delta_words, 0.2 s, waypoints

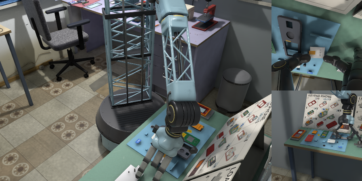R 94 780 595, -19 97 16, -50 5 -86, 36, tips 0 -30 157, 30 118 162, 0 29 160, -30 118 163. Camera 798, 0 61 79, 100 0 0

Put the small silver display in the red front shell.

R left 6 up 2 near 3 tipaway 1 close 2t500500500i500498502m500498499r500498501
